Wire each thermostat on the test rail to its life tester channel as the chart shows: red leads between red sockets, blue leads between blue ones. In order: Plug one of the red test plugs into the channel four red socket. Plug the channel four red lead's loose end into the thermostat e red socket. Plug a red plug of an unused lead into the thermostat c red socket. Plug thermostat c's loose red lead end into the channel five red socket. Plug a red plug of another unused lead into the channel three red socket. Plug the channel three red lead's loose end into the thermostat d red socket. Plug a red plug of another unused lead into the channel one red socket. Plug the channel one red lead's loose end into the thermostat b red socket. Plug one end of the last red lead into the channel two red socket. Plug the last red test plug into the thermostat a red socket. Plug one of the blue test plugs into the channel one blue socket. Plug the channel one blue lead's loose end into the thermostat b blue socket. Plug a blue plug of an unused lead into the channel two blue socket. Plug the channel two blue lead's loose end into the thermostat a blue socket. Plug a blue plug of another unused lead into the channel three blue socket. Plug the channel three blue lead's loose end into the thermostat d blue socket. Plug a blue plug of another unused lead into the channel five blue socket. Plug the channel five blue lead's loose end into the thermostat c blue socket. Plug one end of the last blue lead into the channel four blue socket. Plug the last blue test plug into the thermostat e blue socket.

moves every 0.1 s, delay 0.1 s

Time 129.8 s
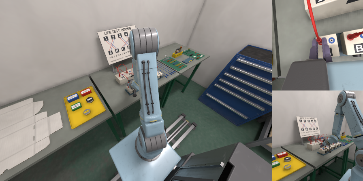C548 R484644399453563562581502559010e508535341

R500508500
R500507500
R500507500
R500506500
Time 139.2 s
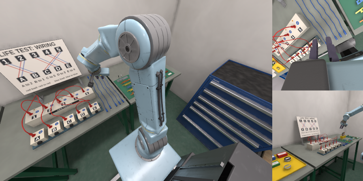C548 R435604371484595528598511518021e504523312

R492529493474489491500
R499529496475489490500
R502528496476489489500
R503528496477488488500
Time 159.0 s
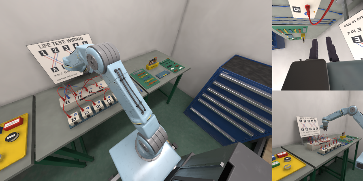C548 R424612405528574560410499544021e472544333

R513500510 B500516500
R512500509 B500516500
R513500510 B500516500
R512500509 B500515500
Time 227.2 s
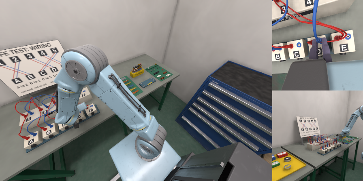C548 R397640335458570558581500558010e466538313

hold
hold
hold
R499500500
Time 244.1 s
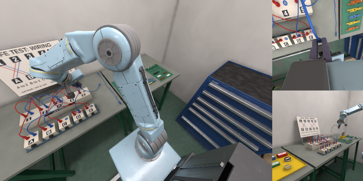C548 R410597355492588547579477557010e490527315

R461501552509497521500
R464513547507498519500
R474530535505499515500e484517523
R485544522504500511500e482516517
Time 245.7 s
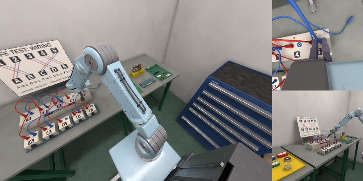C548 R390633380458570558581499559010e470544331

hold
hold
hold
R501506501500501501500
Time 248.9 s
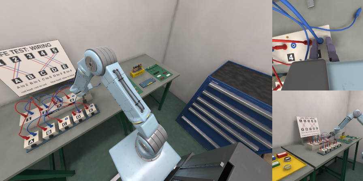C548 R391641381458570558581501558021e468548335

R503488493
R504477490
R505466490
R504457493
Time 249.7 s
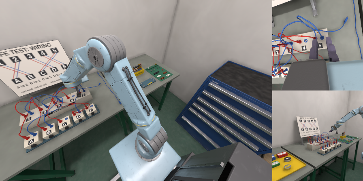C548 R393610377458570558581501558021e483533323

R503467521504494490500
R504483527506490484500
R505493532507486479500
R504500531507484476500
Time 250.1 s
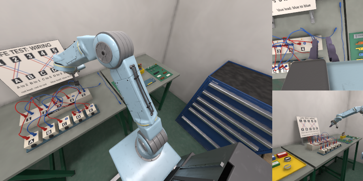C548 R395597386465573558573483566021e484535328

R504505529507484475500e490517522
R504509524506483475500
R505512520505483475500
R504516517504483475500
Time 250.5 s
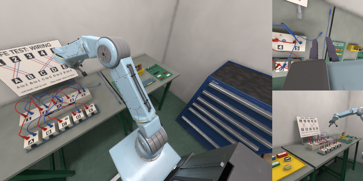C548 R397599398479579558542454578021e479542336

R503519514502482475500
R502520510501482475500
R503521507501482476500
R502522505499482476500
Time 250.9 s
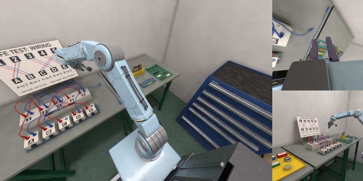C548 R398608404494582556500443582021e472549341

R502522505498482476500
R502523504497482476500
R502524503496482476500
R502525503495481476500
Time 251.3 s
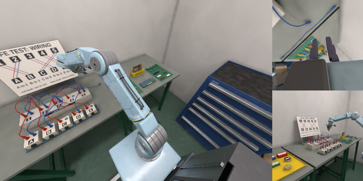C548 R399618406510584554459454579021e464558343

R502527502493481477500
R502529502493483478500
R503531503493484479500
R503532504493486483500
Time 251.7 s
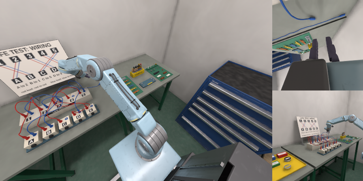C548 R400630407525583550427482566021e456568345

R505532507494490488500e493523510
R506530508497494493500e497519512
R506525508
R505516506
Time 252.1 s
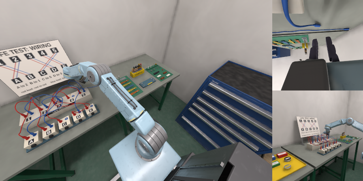C548 R402644410532582548417499556021e455576349

R502507503
hold
R500500500499500500500
R500500500
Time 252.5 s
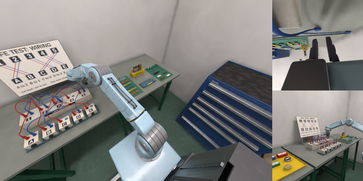C548 R403647411532582548417499556021e455577350

R500500500500500500500
R503504502501496500504
R510511506503490499500
R515516509504485498500
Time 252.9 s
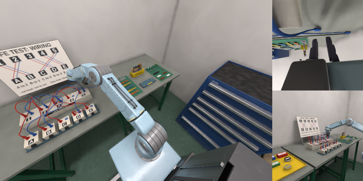C548 R404648412530581550415499552023e457575351

R516517510505482498500
R513518510505484498500
R510519511503491499500
R506518510501496500500
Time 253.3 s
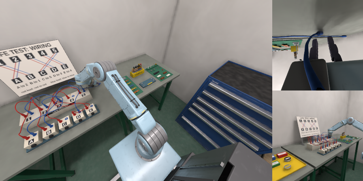C548 R410656416519577561405499531025e461573354

R504514508
R502509504500500500475
hold
hold
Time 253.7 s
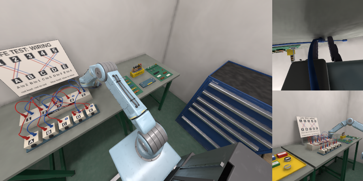C548 R412661419518576562404499530018e461576356

hold
hold
hold
hold
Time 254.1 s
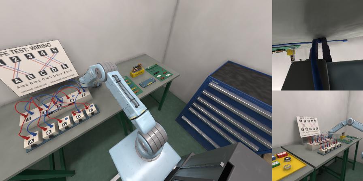C548 R412661419518576562404499530010e461576355

hold
R498489496
R497475492
R496461489500501502500e508476491
R497454490501503504500e512473490
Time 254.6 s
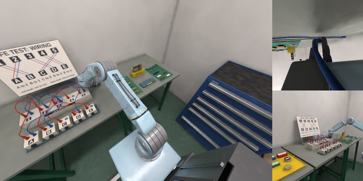C548 R411651416518577562405498530010e463569353

R498447493502506507500
R497441494502508511500
R498439496503511515500
R499439495503513517500
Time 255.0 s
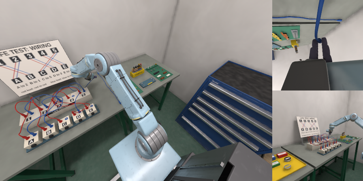C548 R410626413512577563411481541010e470555346

R498442489503514519500
R498445480503516522500e520471480
R498456466502517523500e522470476
R499470456502517523500
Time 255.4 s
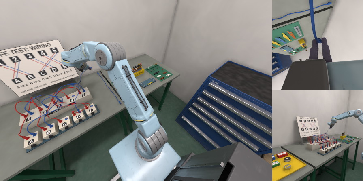C548 R409603404502577564433453558010e479543337

R499483449501517524500
R499492447500517525500
R500497448499517525500
R499498448498516524500
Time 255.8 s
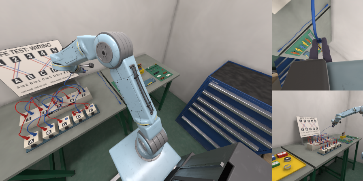C548 R409598381491575566472435570010e486532323

R499498448497517524500
R498498449496517525500
R494498449495516525500
R489498449494516524500
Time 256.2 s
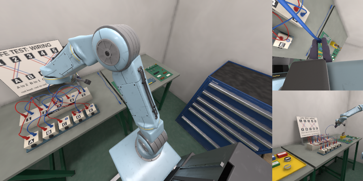C548 R408597358479572566515436575010e491526310

R481499451494516524500
R474499452493516524500e489502493
R465500454492515524500
R459504458492514523500
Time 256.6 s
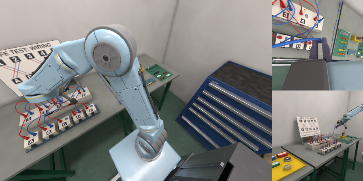C548 R397596337468569565553456573010e486526306

R457515461492513522500
R461528466492513521500
R473543479492511518500
R485553488493508516500
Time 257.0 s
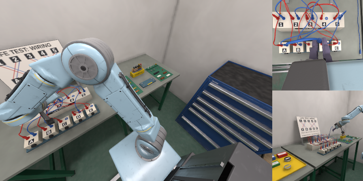C548 R380611322459565563577488563010e470534306

R494555495495506512500e471522510
R499552499496504508500
R500544501497502504500
R501535500
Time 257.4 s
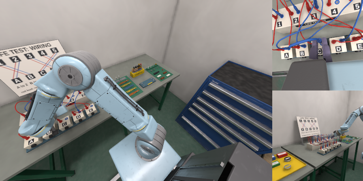C548 R379630322455564563581499559010e458543310

R500525499
R500517500
R501509500
hold
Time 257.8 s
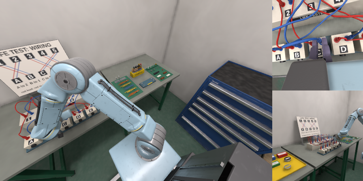C548 R379639322455564562581499559010e454547311

hold
hold
R500505501500501501500
R501509501
R501511501
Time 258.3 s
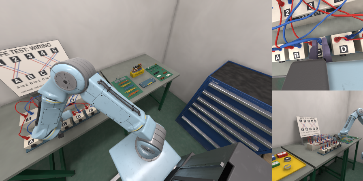C548 R379640322455564563581500558010e453548311

R500509500
R500508500
R500507500
R500507500
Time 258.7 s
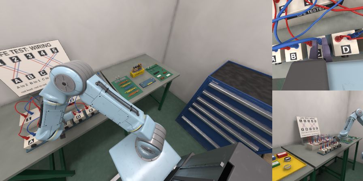C548 R379644322455564563581500558010e451550311

R500507500
R500505500
R500504500
hold
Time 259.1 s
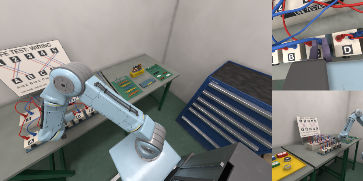C548 R379646322455563563581500558010e450551311

R500501500500500500500
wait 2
R500504500
R500506500
R500509500
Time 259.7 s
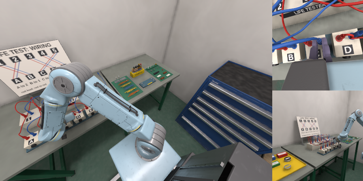C548 R379646322455563564581500558010e449552311

R500511500
hold
R500505500
R500501500
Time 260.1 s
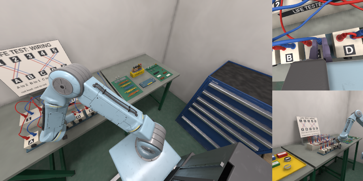C548 R379648322455562564581500558010e448553311

R500498500
R501497500
hold
hold
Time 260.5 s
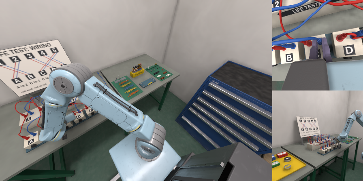C548 R379647322455564563581500558010e449552312

R501497499500500500510
hold
hold
R500500500
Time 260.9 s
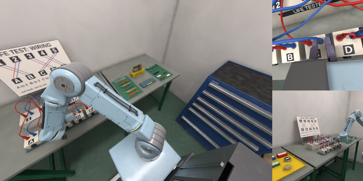C548 R379647322455564563581500558021e450552312

R501496498
R502488494
R504477491
R505467491
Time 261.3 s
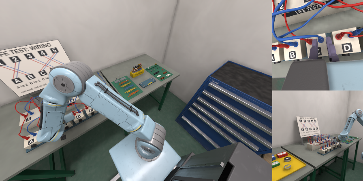C548 R380641319455564563581500558021e453548310

R504458493
R503449496
R502442498
R502439500500500499500
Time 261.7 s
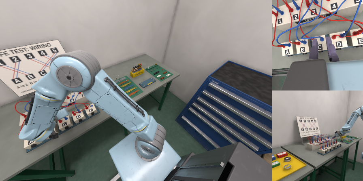C548 R382620317455564563581500558021e465537306

R509443508499500495500
R521452518496500489500e537480502
R532465529494501484500e536484507
R541482537492502480500e531489509
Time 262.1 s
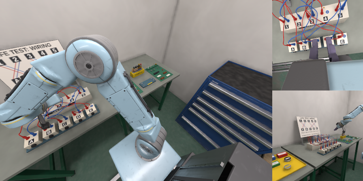C548 R390599324466573559581491558021e481528305

R547494541490504478500e524494511
R550500542488505476500e516498515
R549502541486506475500
R549503541484508475500
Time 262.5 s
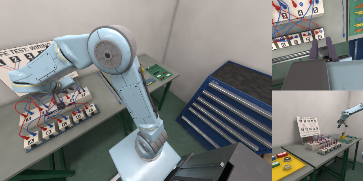C548 R411597342497589546578473556021e490526311

R550504541482509477500
R550504540479510480500
R547508537477510483500
R546516537474510485500
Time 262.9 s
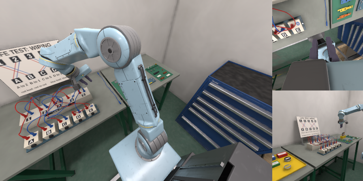C548 R432598358529595515577468555021e491530322

R542526534473509489500e501522546
R537537529472508492500e502528551
R531545524472506494500e500533552
R524550518474504496500e499537549
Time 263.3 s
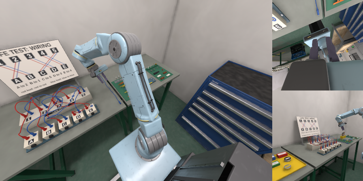C548 R448613371540587472580482558021e491541343

R519554513476503498500e498540546
R513555508480502498500e497541541
R510551502485501499500e498537533
R510543495491500500500
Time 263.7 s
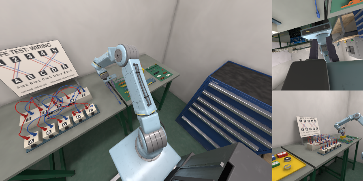C548 R455637375541573446581498558021e491558360

R510534490496500500500
R508525489
R506516492
R502506497500500500500
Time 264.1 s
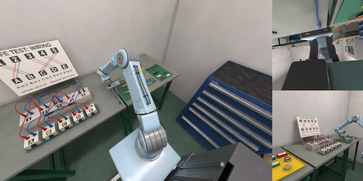C548 R458648371541571443581500558021e491562364

R500501500
hold
hold
R505508493
R511515486
